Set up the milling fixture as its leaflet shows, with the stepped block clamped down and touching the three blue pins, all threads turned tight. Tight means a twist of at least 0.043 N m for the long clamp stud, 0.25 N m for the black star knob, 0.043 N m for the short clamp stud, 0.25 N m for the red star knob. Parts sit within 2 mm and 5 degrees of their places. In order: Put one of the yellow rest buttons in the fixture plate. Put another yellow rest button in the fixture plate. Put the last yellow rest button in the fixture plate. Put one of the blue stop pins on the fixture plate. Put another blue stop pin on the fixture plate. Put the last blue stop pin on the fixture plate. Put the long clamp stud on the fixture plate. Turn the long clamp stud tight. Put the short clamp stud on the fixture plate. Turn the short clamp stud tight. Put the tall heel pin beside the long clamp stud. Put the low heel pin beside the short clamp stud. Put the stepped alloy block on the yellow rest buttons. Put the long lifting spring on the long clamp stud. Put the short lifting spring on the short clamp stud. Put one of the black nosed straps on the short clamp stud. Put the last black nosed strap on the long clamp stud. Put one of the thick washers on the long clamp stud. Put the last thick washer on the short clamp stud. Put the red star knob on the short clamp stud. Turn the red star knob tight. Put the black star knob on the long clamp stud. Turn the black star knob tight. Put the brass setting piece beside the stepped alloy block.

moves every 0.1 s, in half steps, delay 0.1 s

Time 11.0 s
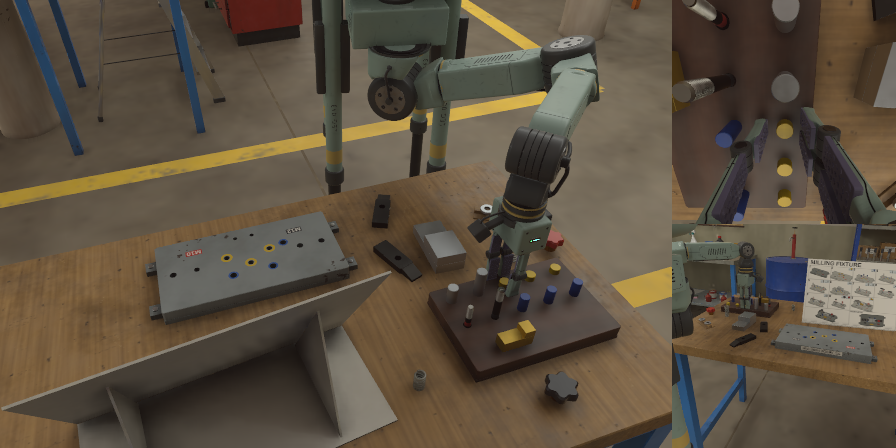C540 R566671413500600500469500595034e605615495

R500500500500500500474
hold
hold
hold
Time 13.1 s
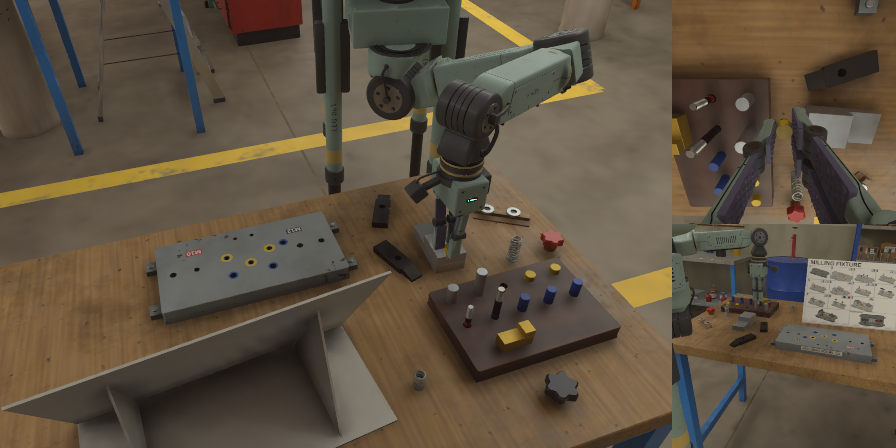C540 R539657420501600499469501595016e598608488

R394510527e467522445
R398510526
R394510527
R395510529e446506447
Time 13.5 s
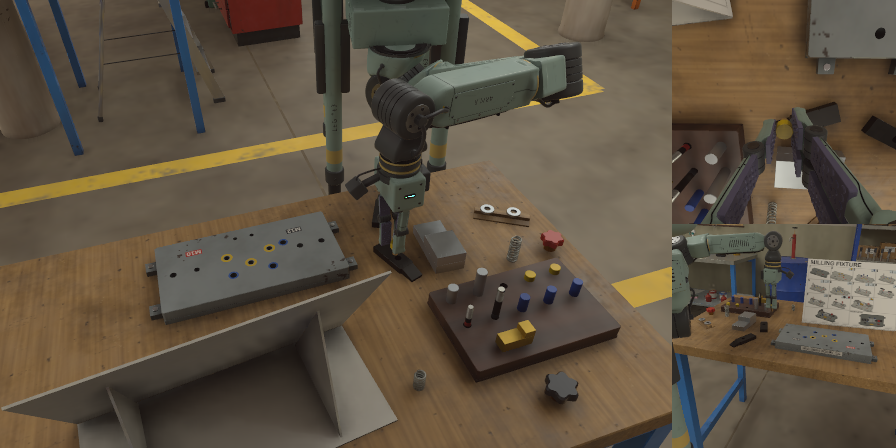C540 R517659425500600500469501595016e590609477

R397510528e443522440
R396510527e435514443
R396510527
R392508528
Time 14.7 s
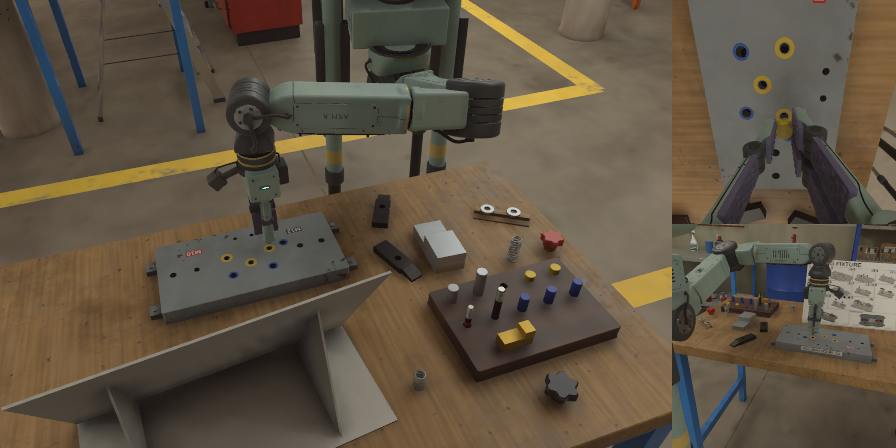C540 R463664440500600500469500595016e552613453

R500500500
R500502500
R500510500
R500518500
R500522500
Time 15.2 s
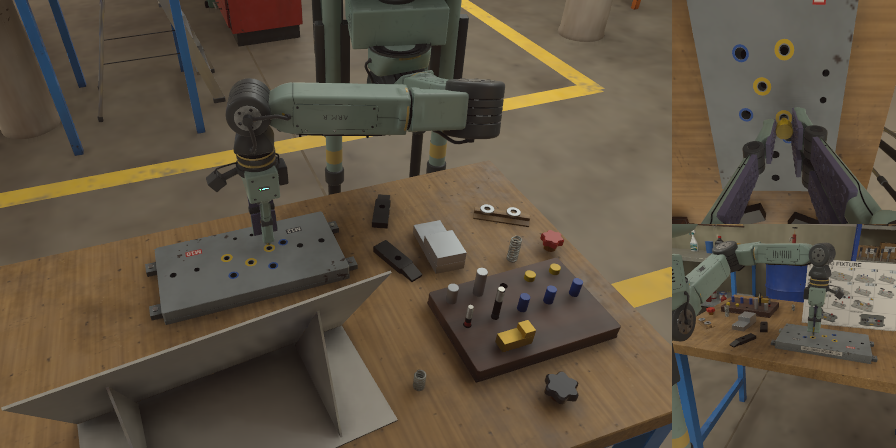C540 R463665439500600500469500595016e552613453

R500520500
R500522500
R500524500
R500516500
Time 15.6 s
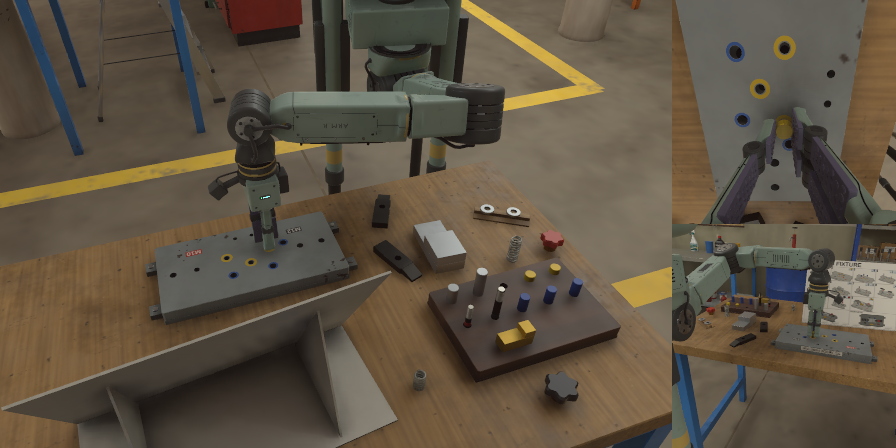C540 R463669439500600500469500595016e552615452

hold
hold
R500502500500500500514
hold
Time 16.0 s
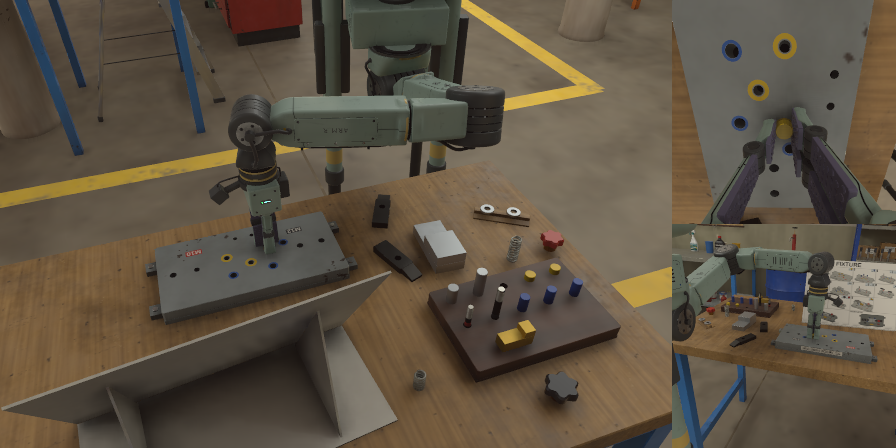C540 R463671439500600500469500595016e552616452

hold
R500500500
hold
hold
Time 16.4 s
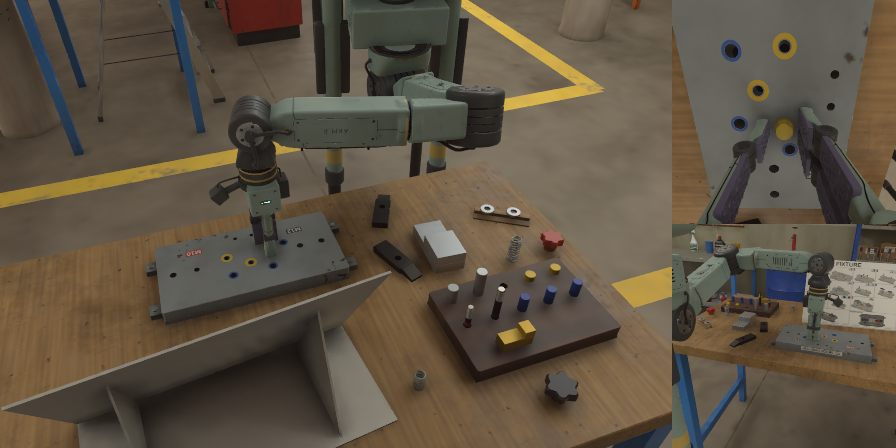C540 R463671439500600500469500595030e552616452

R502490499
R504468498
R524456494
R558458487
R590470482
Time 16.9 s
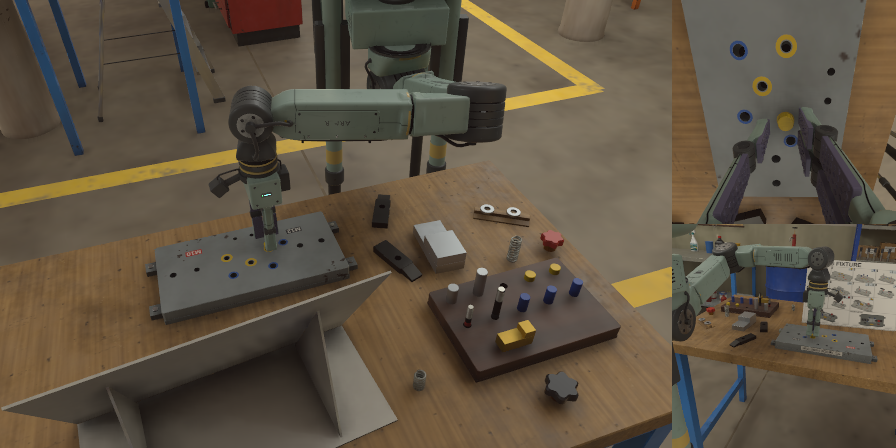C540 R465666439500600499469500595030e554613453

R607480479
R609488480502500499504
R611492479
R612492476
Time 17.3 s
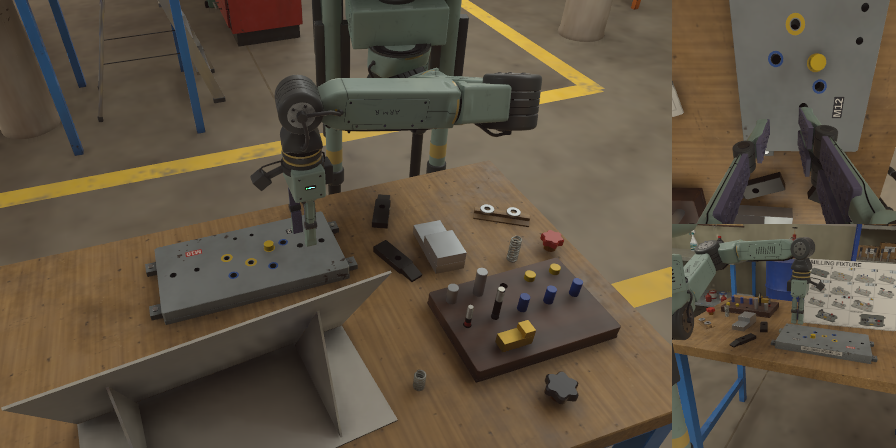C540 R485661435499600499469500595032e571614460

R612492476
R608492478
R611490479
R610490477
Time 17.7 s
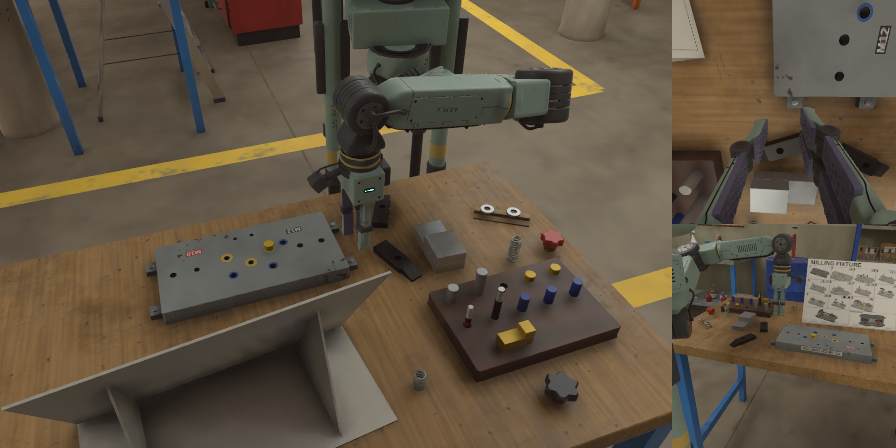C540 R508659431499600500469500595034e587617471

R610490477e551492560
R608492478e545486561
R612490476e540494556
R610492477
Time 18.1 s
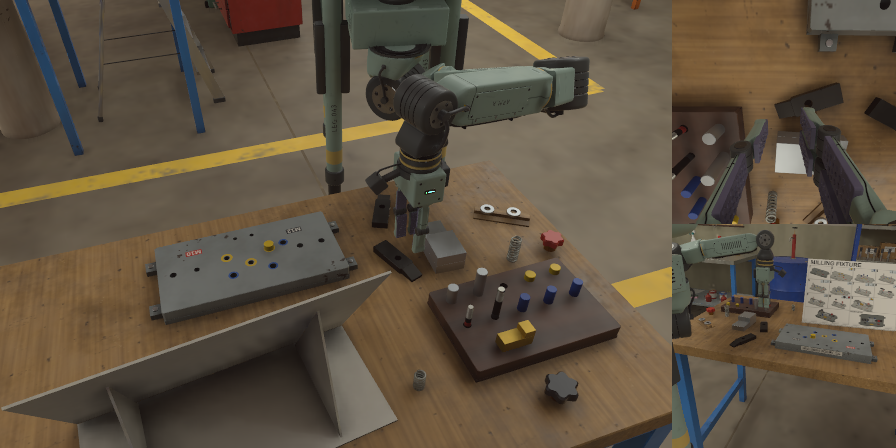C540 R530658426500600500469500595034e598617483

R610492477
R607498479e524486549
R608508478e521484548
R605520480
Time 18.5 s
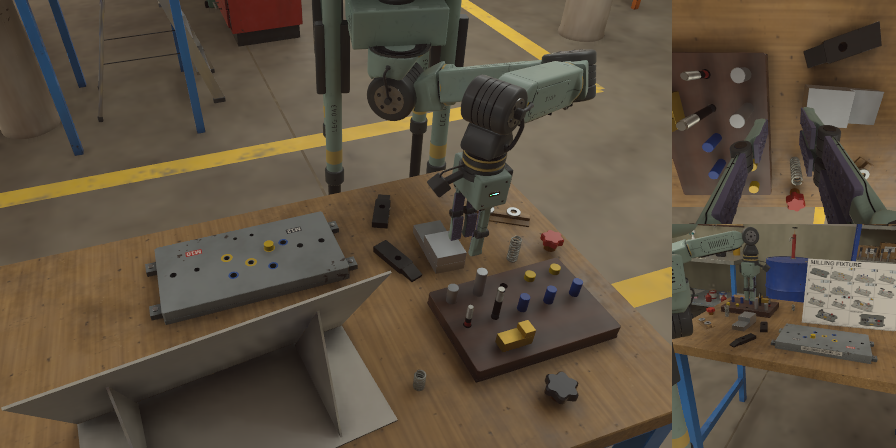C540 R553656422499600500469500595034e605617493

R600528479
R584528482
R560520487
R532510492
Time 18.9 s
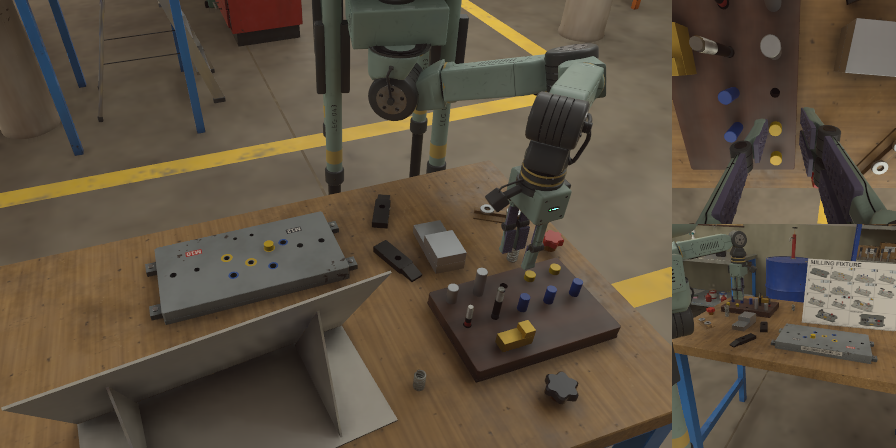C540 R574661418499600500469499595034e609620499

R514504496
hold
hold
R498520501
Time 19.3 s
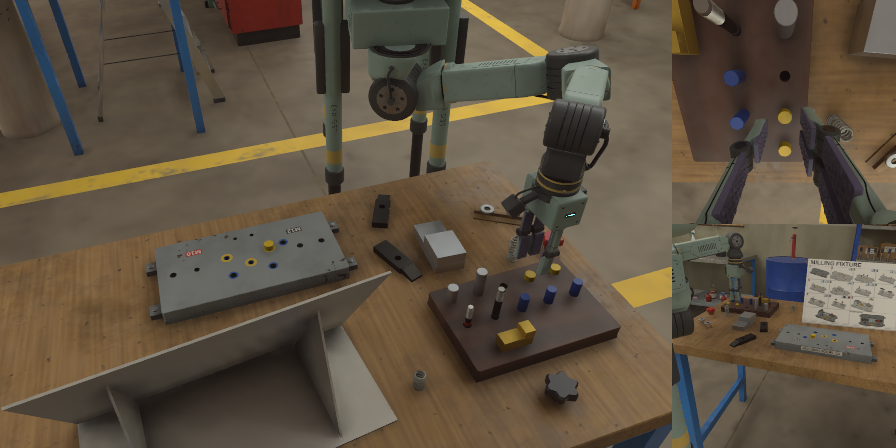C540 R578662417500600500469500595034e610621500

R498538501
R498546501
R500538500
R500522500
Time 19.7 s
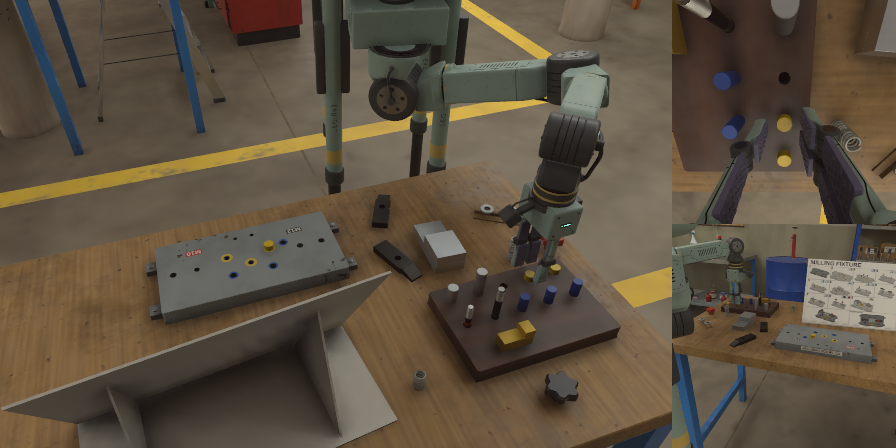C540 R578668417500600500469500595034e610623500

hold
hold
R500500500500500500474
hold
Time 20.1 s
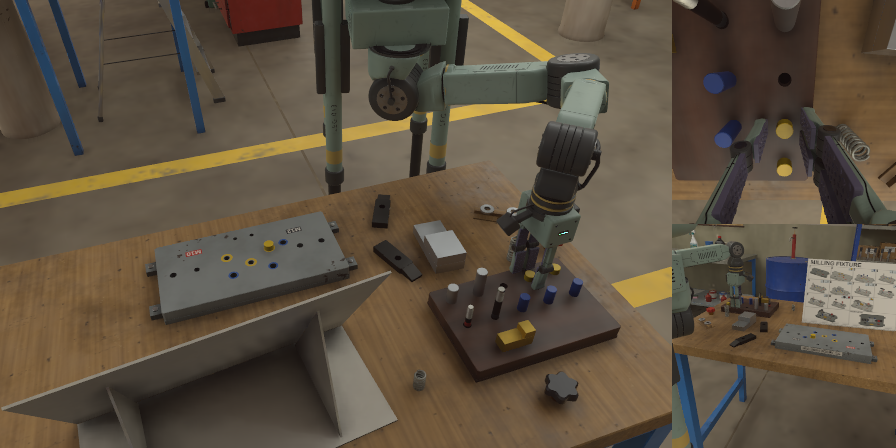C540 R578671417500600500469500595034e611625500

hold
hold
hold
hold
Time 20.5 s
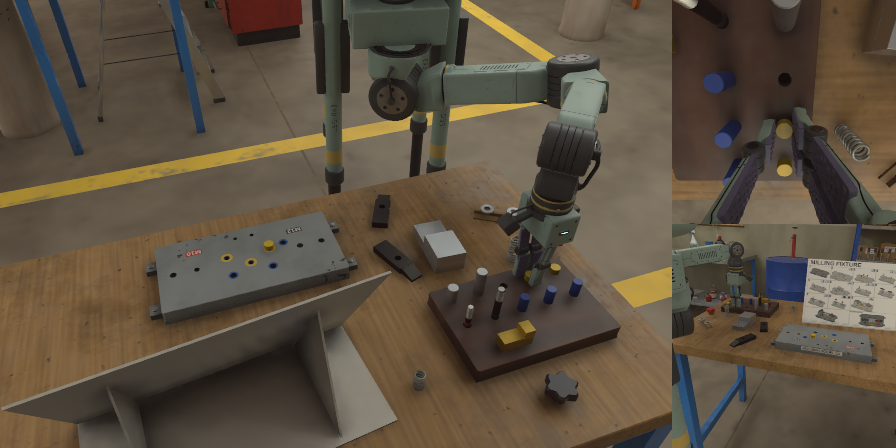C540 R578671417500600500469500595017e611625500

hold
hold
hold
hold
R498476501
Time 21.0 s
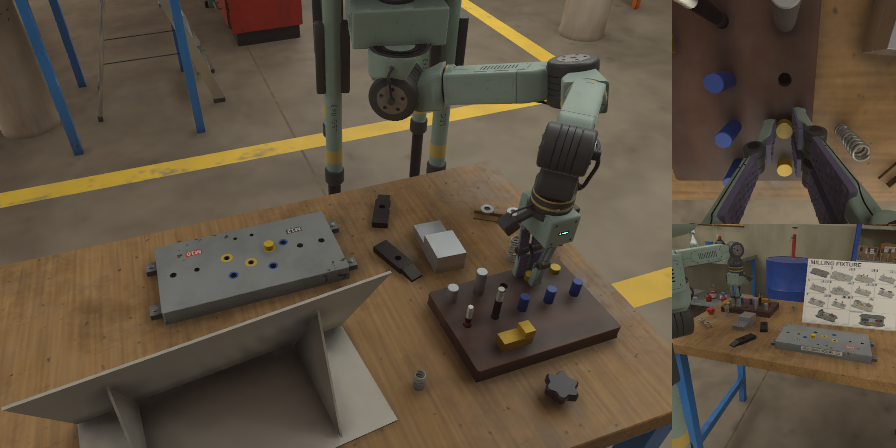C540 R578671417500600500469500595016e611625500

R492454501
R463446506
R429458508
R399476510
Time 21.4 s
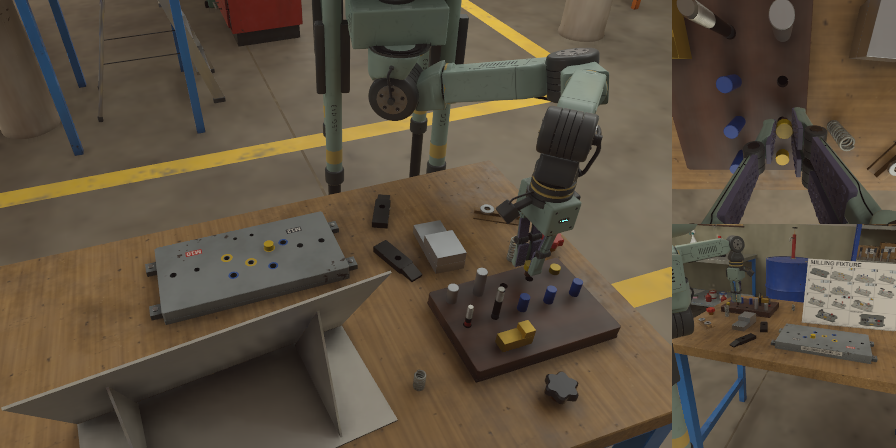C540 R575664418500600500469500595016e610621499

R388492513
R381502513
R381502513
R381504513
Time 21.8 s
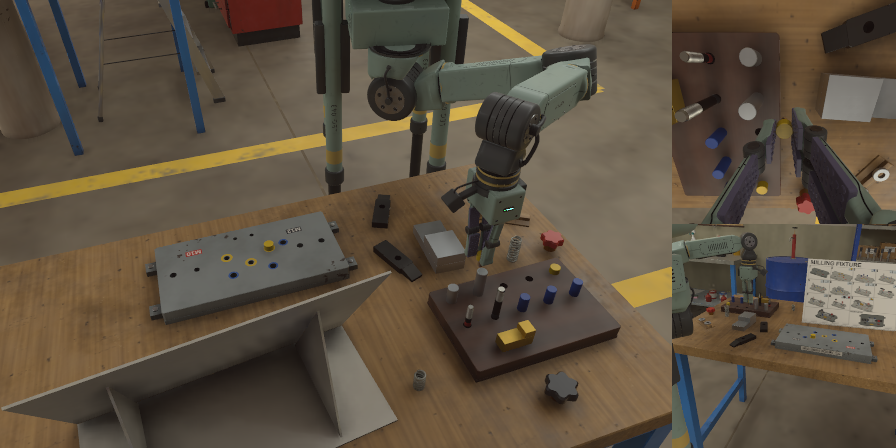C540 R553661420501600500469500595016e605617492

R384504514
R383502513
R379502514
R383502513
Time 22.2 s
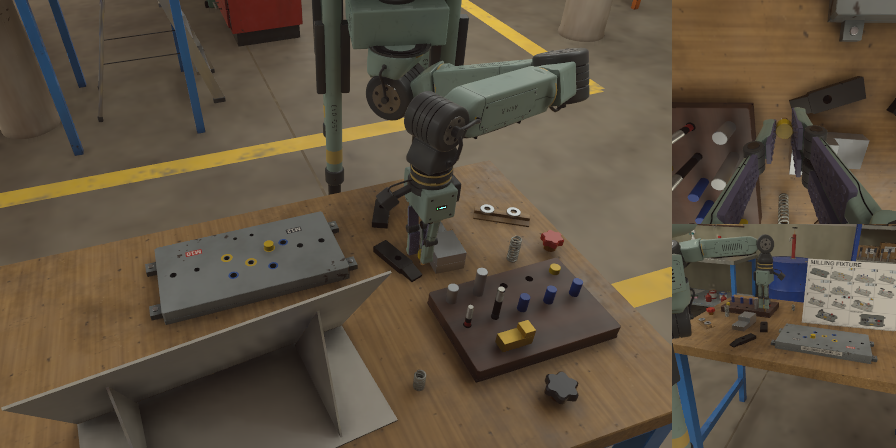C540 R529662422500600500469500595016e596614481

R383502513
R383502513
R383504513
R381502513
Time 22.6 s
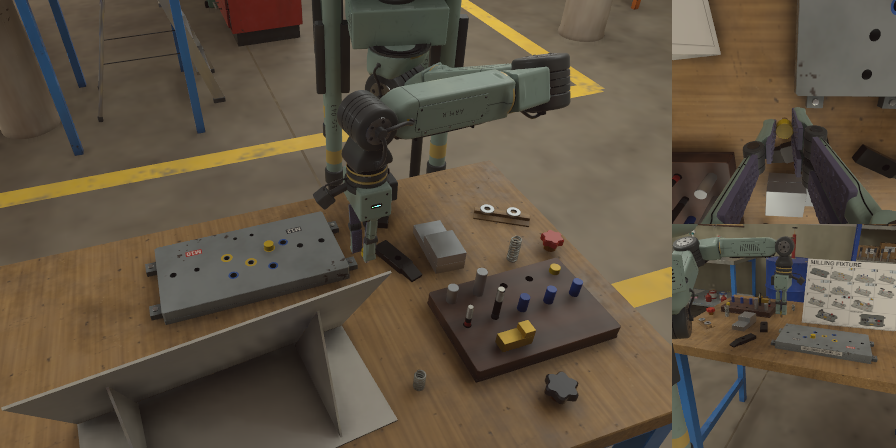C540 R505662425501600500469500595016e582610470

R381502513e414518440
R383502513e411526443
R383504513e407514454
R388504513
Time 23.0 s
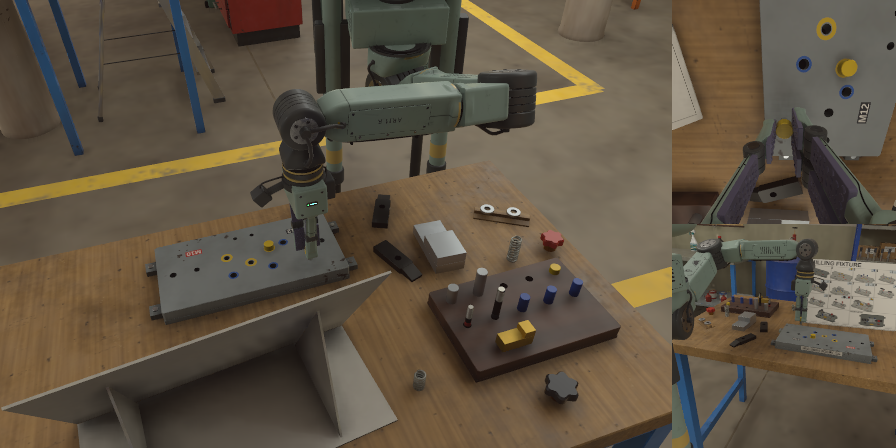C540 R480663427500600500469500595016e564612457

R394502512
R421504509
R448502506
R477502502
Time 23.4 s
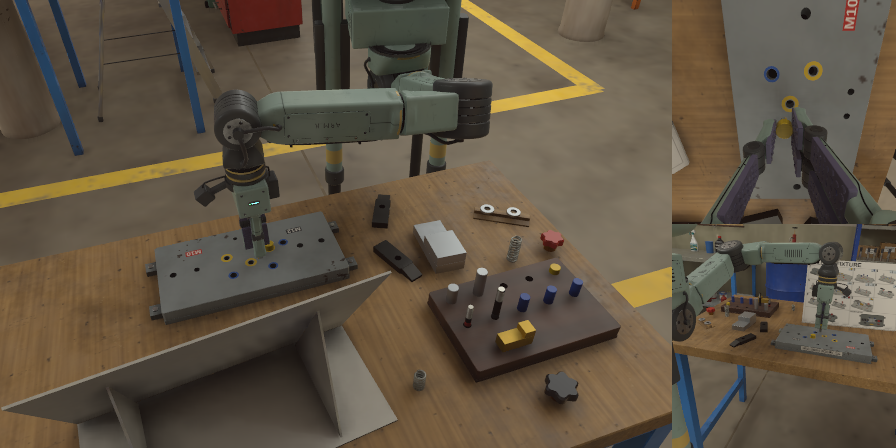C540 R459664430501600500469500595016e546612452

hold
R500500500
hold
R500500500
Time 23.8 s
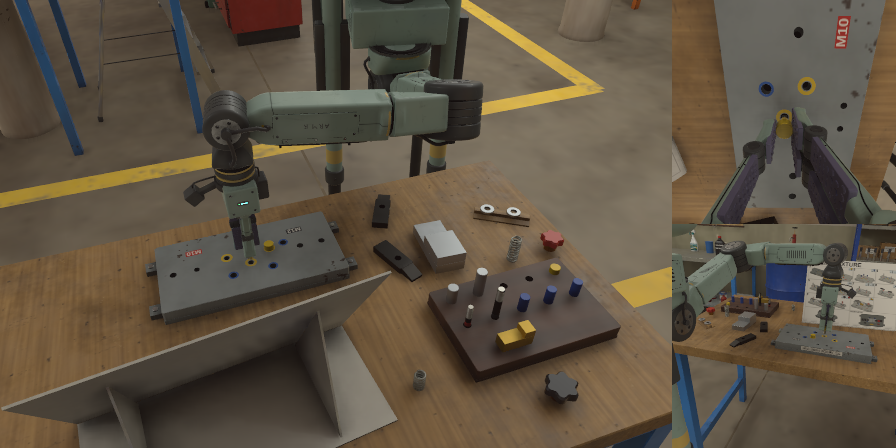C540 R456664430500600500469500595016e543612451

R500508500
R500518500
R500522500
R500520500
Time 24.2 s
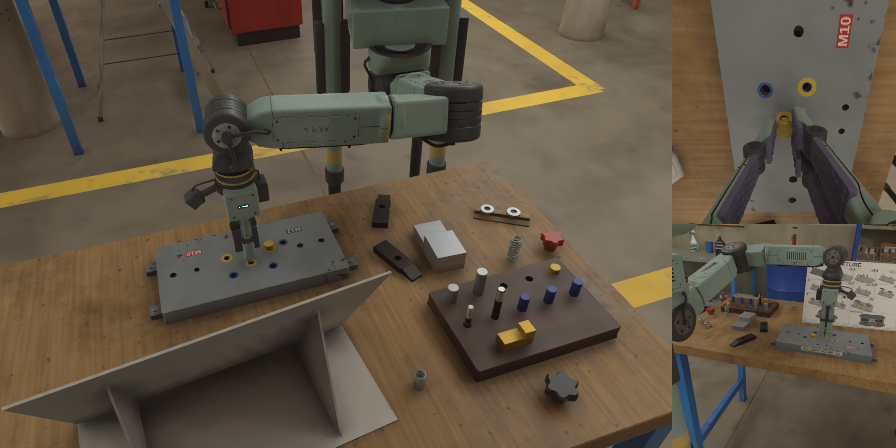C540 R456666430500600500469500595016e543613451

R500522500
R500524500
R500516500
hold
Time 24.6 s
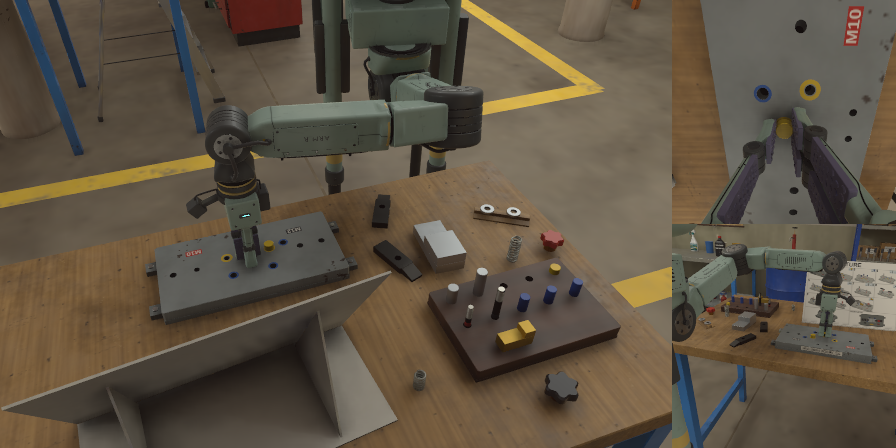C540 R456671430500600500469500595016e544615450

hold
R500502500500500500514
hold
hold
hold
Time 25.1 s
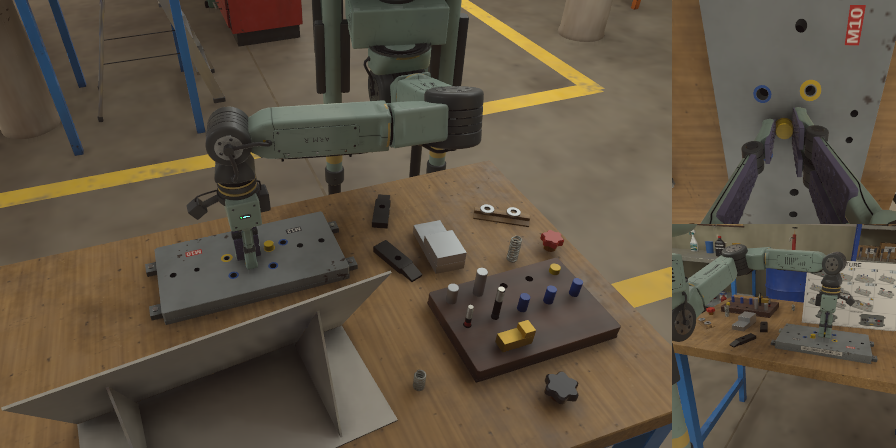C540 R456671430500600500469500595021e544615450

hold
hold
R502488499
R504468500
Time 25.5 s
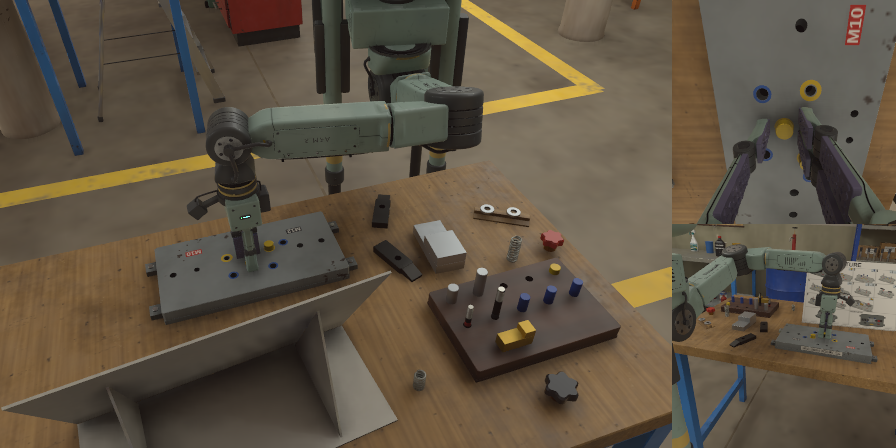C540 R456671430500600500469500595030e544615450

R528456499
R566462495
R599476491
R612490492
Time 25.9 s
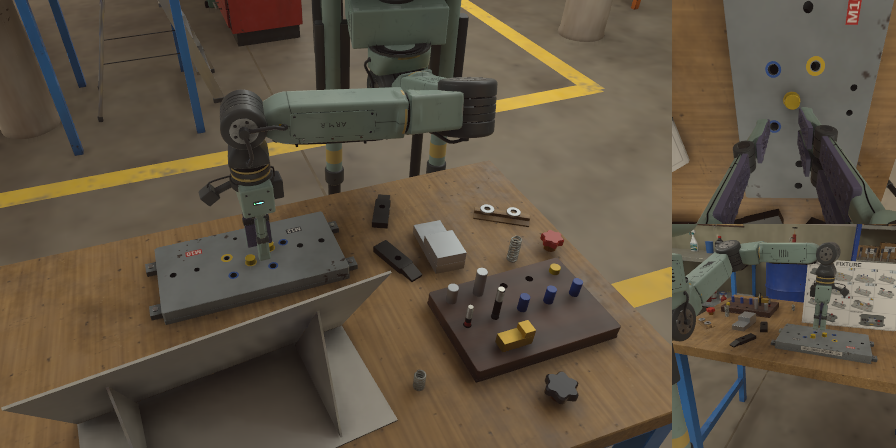C540 R464664430500600500469500595030e549612452

R616496490500500500504
R614498491
R616498490
R617498492
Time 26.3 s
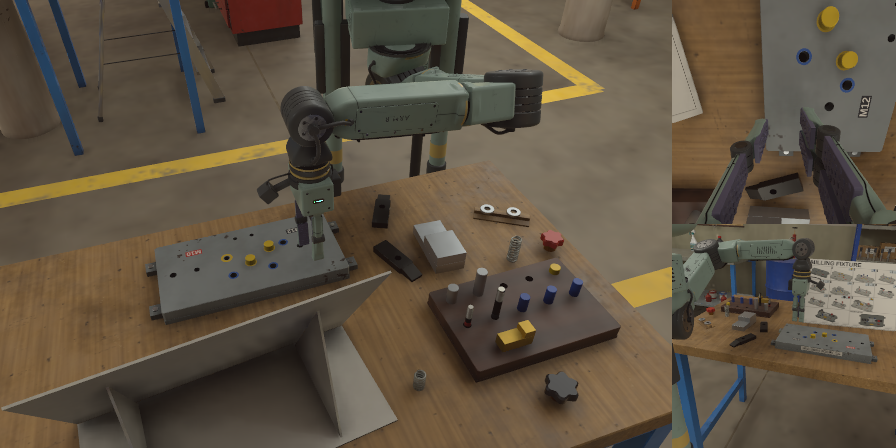C540 R488662428499600499469501595034e570612460

R619498491
R614496491
R614498491
R617498492
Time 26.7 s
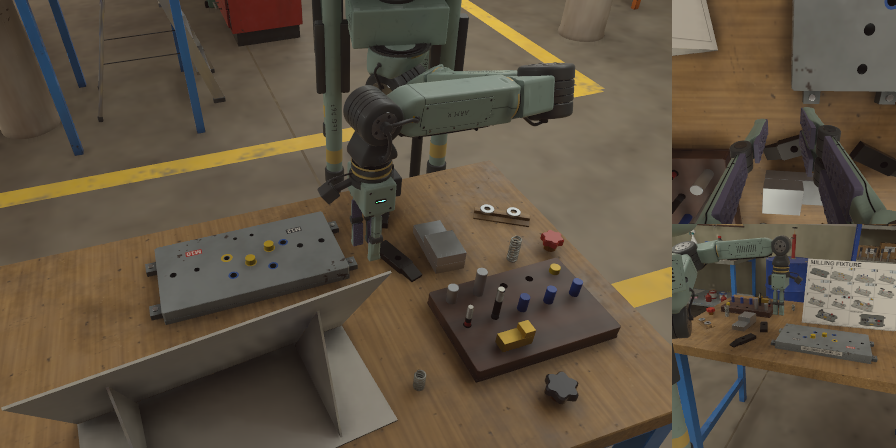C540 R512662426499600499469500595034e587615471

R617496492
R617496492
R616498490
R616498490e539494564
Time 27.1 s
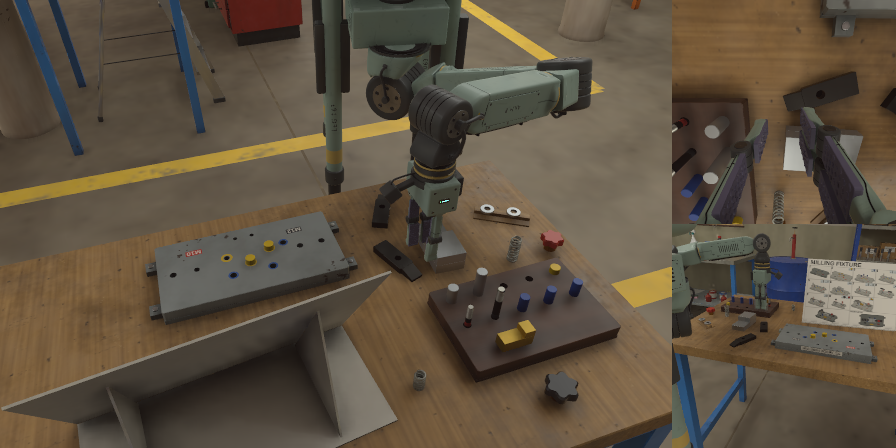C540 R536661425499600500469500595034e600618484

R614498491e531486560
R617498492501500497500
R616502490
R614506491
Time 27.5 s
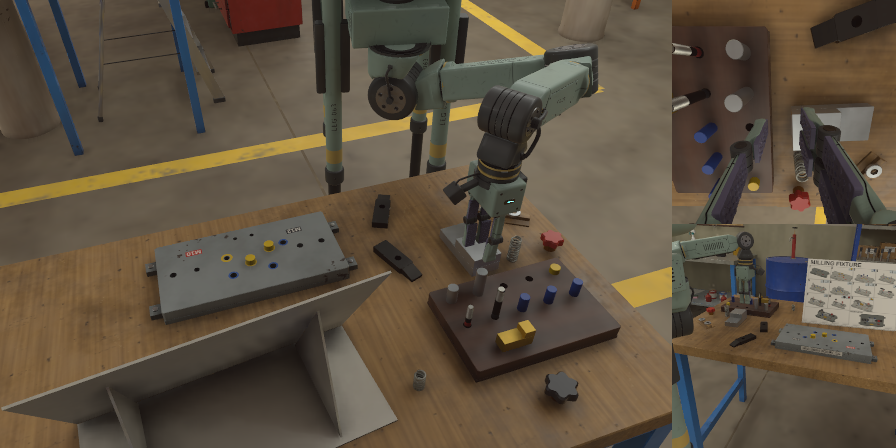C540 R560661423499600500469500595034e607618496

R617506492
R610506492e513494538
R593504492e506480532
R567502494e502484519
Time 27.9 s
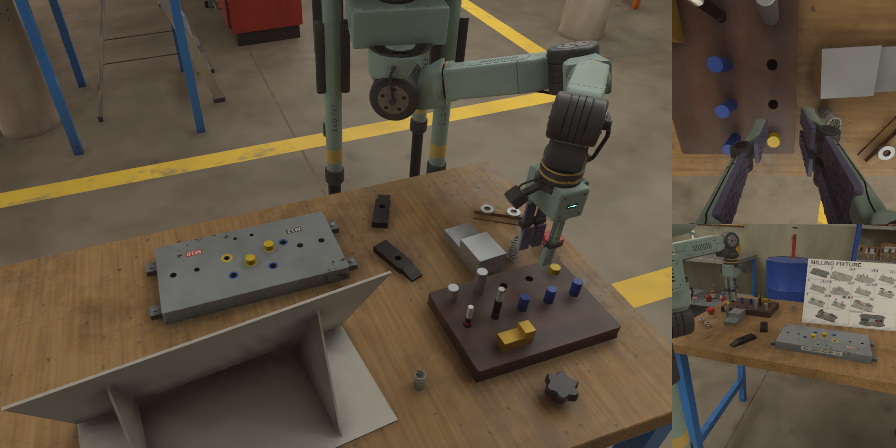C540 R583662421500600500469500595034e611620504

R538502496e502494510
R516502497
hold
hold
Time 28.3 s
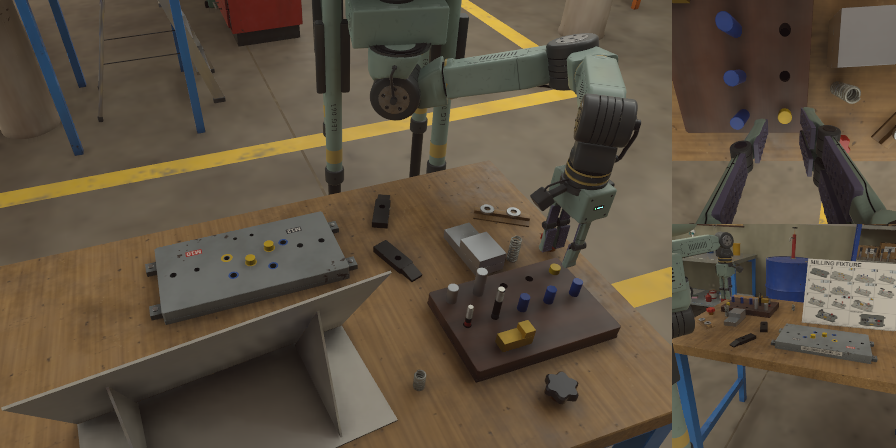C540 R590662421500600500469500595034e612618507

hold
R498520501
R499538503
R501546502
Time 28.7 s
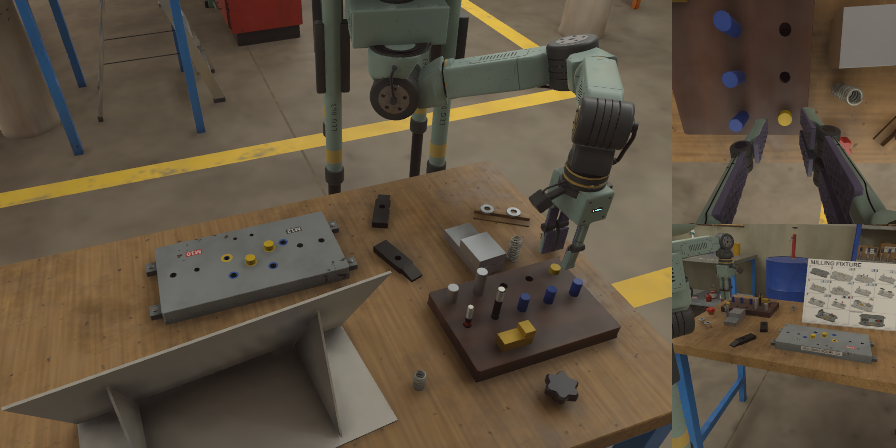C540 R590665421500600500469500595034e612619507

R500538500
R499522498
R500508500
hold
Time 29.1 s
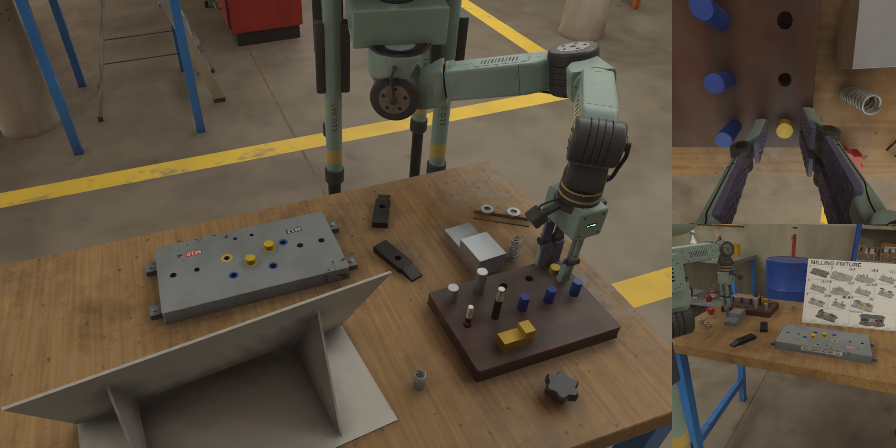C540 R590671421500600500469500595034e613622507

R500500500500500500474
hold
hold
hold
hold
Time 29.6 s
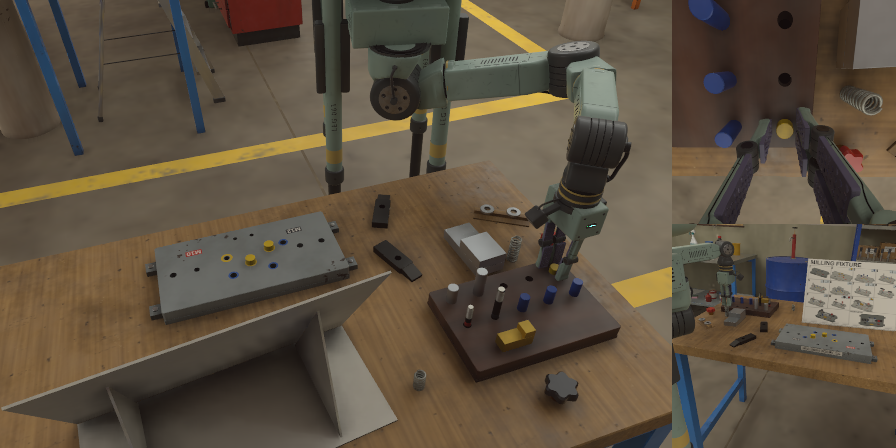C540 R590671421500600500469500595021e613622507

hold
hold
hold
hold
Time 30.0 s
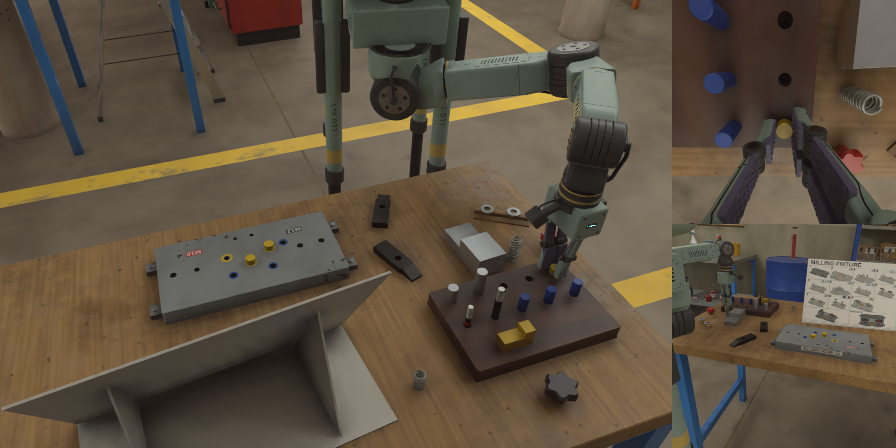C540 R590671421500600500469500595016e613622507

hold
R500476500
R494454501
R462446504
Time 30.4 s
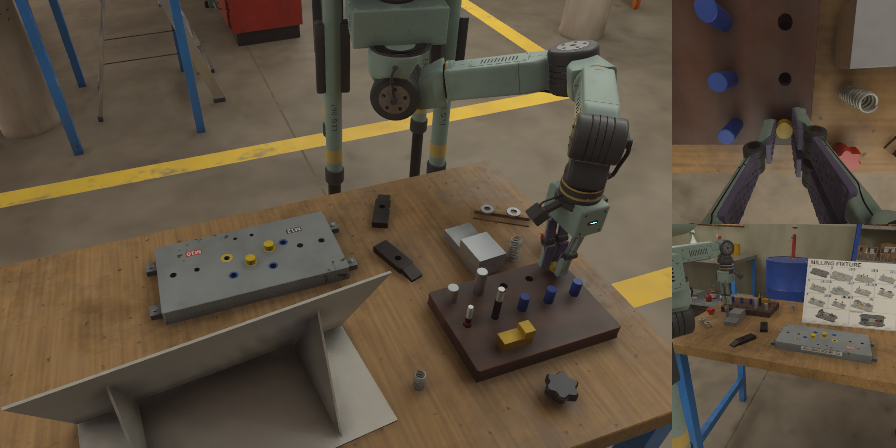C540 R590668421500600500469500595016e613622507

R426456507
R401474509
R387488511
R382498511
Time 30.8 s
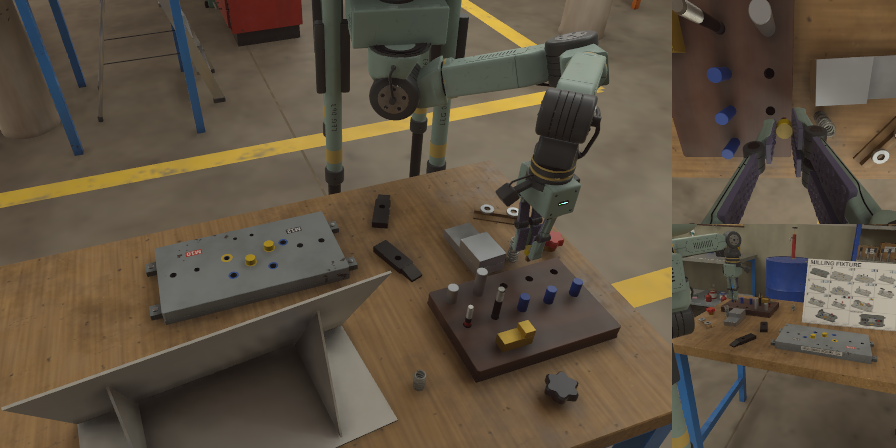C540 R574661422501600500469500595016e610616505

R380500512
R380500512
R382500511
R382500511
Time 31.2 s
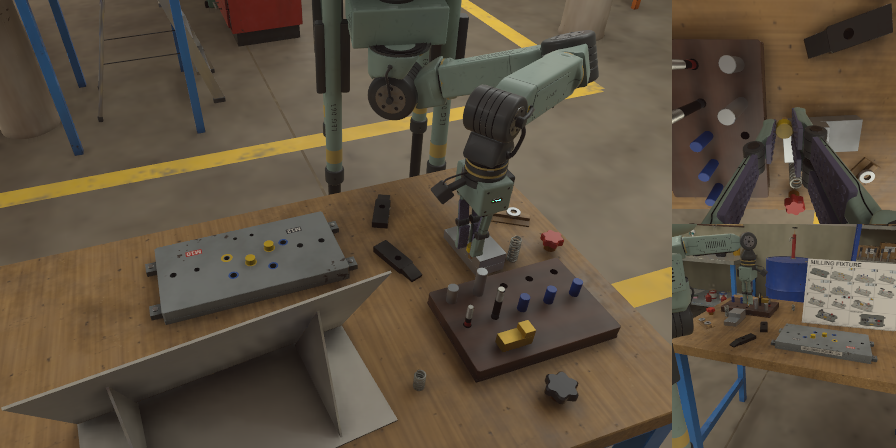C540 R550661425501600500469500595016e605612497

R384500510
R384500510
R380500510e449508431
R384500510e447516430
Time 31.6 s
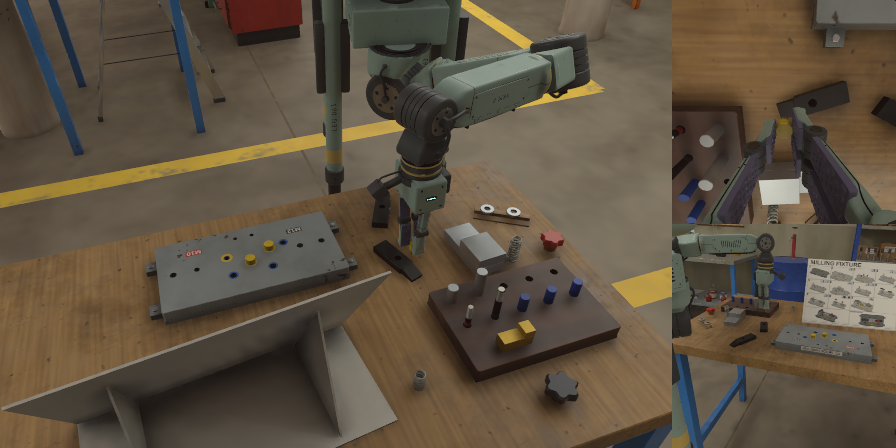C540 R526661426501600500469500595016e596608485

R381500509e437506432
R382500511
R380500512e423504436
R384500510e421518436
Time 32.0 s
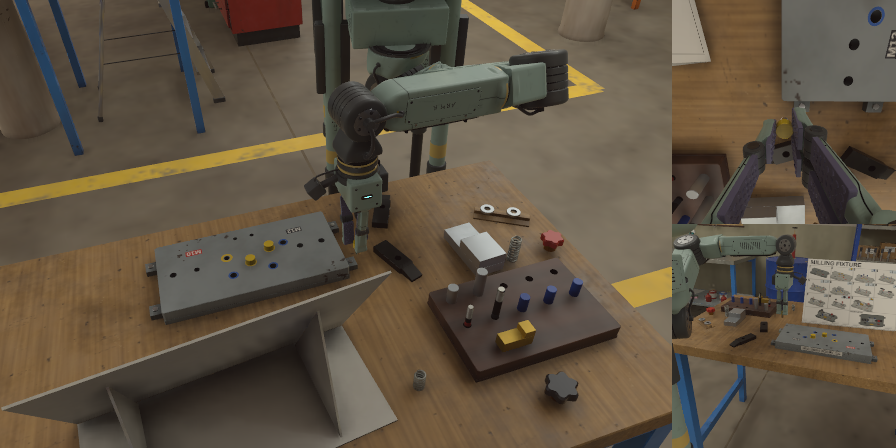C540 R501661429501600500469500595016e583609471

R384500510e415512442
R386500509
R382498511
R382500511
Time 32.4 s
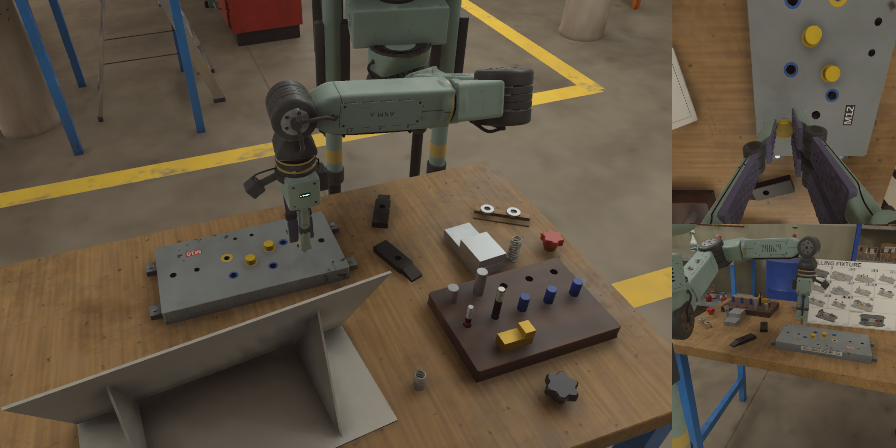C540 R477661430501600501469500595016e565611458

R382500511
R387504511
R395510510
R422514506
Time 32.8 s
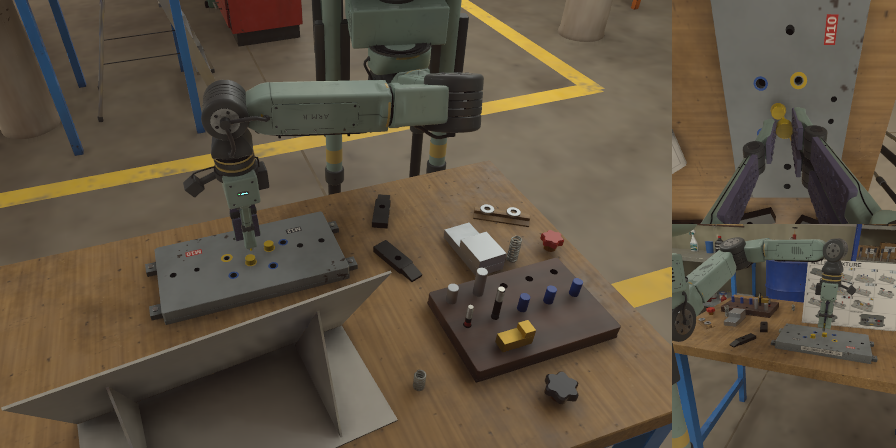C540 R453661433501600501469500595016e543609452

R449516503
R478512501
hold
hold
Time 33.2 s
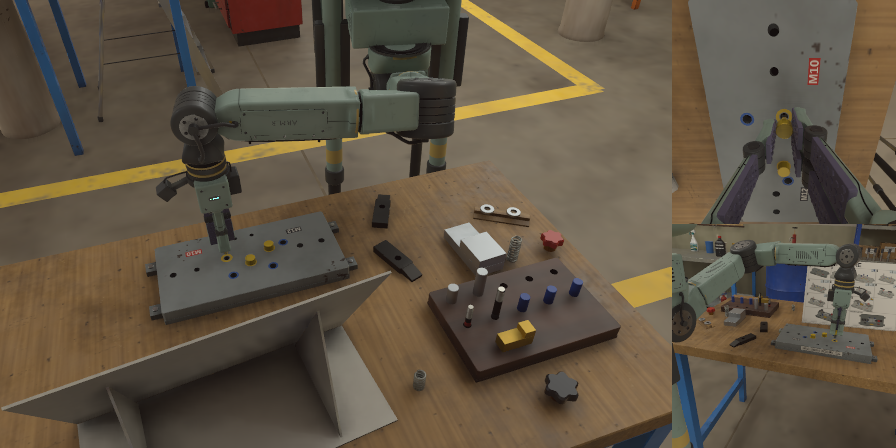C540 R444664433500600500469500595016e532611451

hold
R500510500
R500518500
R500522500
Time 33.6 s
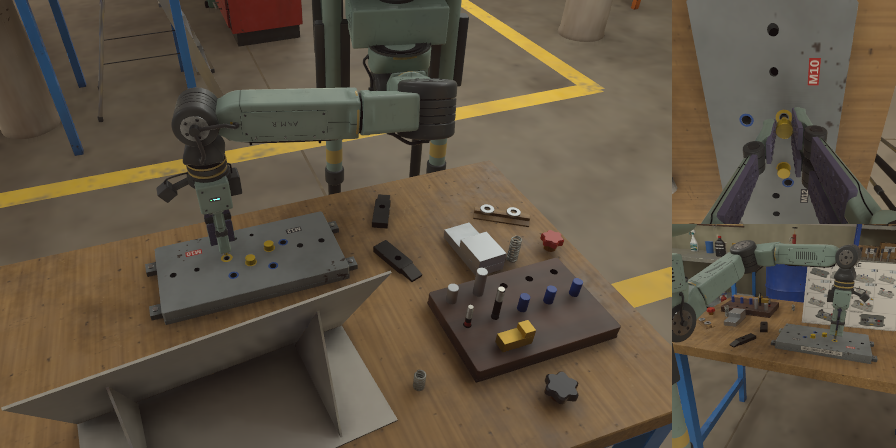C540 R444665433500600500469500595016e533611450

R499520498
R500522500
R500524500
R500516500
